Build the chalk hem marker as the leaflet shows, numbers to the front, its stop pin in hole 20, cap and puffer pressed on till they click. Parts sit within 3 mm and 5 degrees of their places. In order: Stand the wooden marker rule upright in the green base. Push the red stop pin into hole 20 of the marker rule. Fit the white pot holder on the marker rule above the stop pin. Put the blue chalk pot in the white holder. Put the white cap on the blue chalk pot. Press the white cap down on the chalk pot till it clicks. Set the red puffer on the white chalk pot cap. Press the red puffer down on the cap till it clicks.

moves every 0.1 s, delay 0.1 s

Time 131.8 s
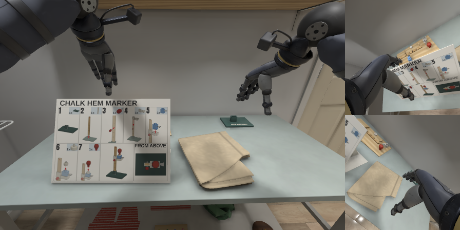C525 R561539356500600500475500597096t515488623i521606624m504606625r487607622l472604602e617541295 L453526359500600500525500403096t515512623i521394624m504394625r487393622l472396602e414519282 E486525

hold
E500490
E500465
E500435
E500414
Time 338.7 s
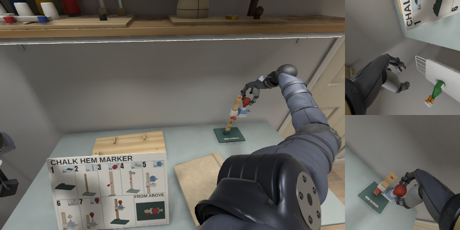C539 R599608417494600500467498594040t514519624i524575625m506574625r490542556l478542551e599577319 L371581303409537483500457410038t515480625i524427625m506427625r490460566l478461559e386572221 E451539

Rt500488500i500511500m500513500r500499504l500499503
Ri500509500r500498507l500499504
Rr500500504l500499502
Rr500500504l501498504
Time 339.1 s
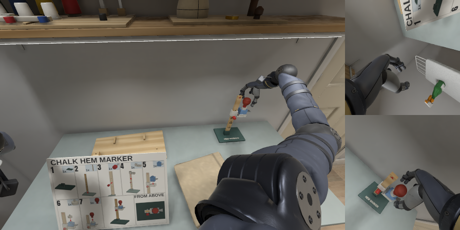C539 R599608417494600500467498594065t514507624i524587625m506587625r490541562l478541555e599577319 L371581303409537483500457410038t515480625i524427625m506427625r490460566l478461559e386572221 E451539

Rr500500502
Rt501500500r500500502l501499503
Rr500500502
R500499499r500499501
R500497499r500499501l500500501
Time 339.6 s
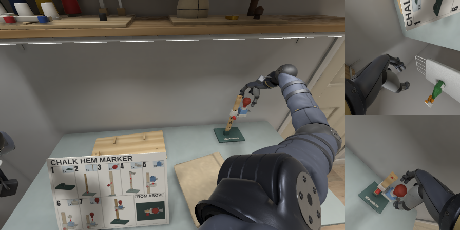C539 R599608417494600500467498594066t515506624i524587625m506587625r490541565l479539559e599577319 L371581303409537483500457410038t515480625i524427625m506427625r490460566l478461559e386572221 E451539

R500495500
R500490500
R501484499
R506479497
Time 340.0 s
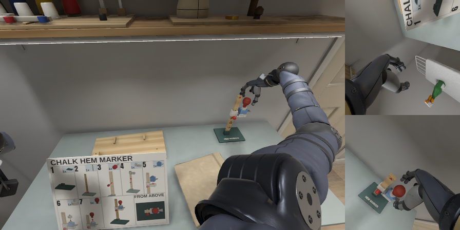C539 R600605417494600500467498594066t515506624i524587625m506587625r490540566l478539560e599576319 L371581303409537483500457410038t515480625i524427625m506427625r490460566l478461559e386572221 E451539

R512478493e498499503
R520482487
R526487481
R529494474
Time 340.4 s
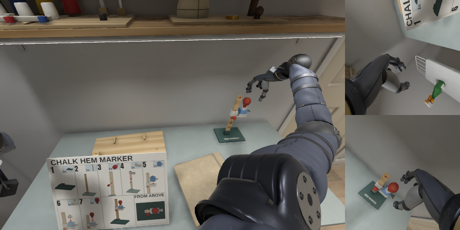C539 R606596413494600500467498594066t515506624i524587625m506587625r490540566l478539560e599575320 L371581303409537483500457410038t515480625i524427625m506427625r490460566l478461559e386572221 E451539

R529499469
R527503465
R523505465500500500500
R519505470
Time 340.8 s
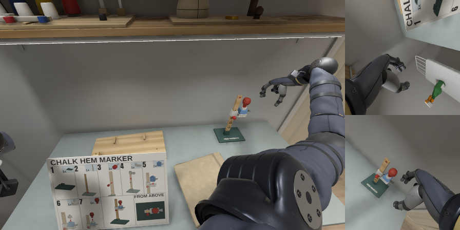C539 R618596399494600501467498595066t515506624i524587625m506587625r490540566l478539560e603579312 L371581303409537483500457410038t515480625i524427625m506427625r490460566l478461559e386572221 E451539

R514504476
R508503484
R504502491
R501500496
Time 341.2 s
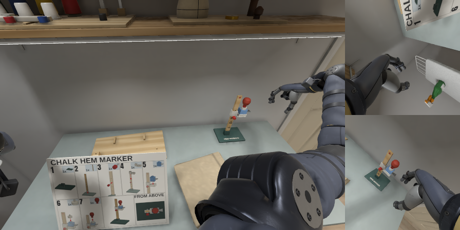C539 R623598390494600501467497594066t515506624i524587625m506587625r490540566l478539560e605583305 L371581303409537483500457410038t515480625i524427625m506427625r490460566l478461559e386572221 E451539

hold
hold
hold
hold
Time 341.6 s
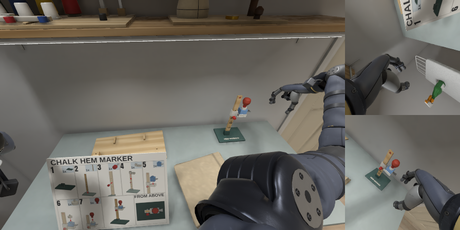C539 R624598390494600500467498594066t515506624i524587625m506587625r490540566l478539560e605583304 L371581303409537483500457410038t515480625i524427625m506427625r490460566l478461559e386572221 E451539

hold
hold
hold
hold
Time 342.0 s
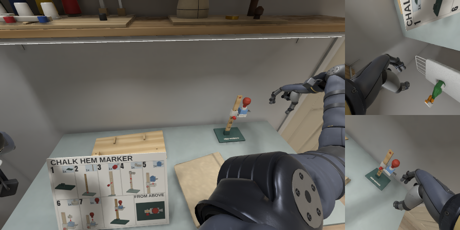C539 R624598390494600500467498594066t515506624i524587625m506587625r490540566l478539560e605583304 L371581303409537483500457410038t515480625i524427625m506427625r490460566l478461559e386572221 E451539

done
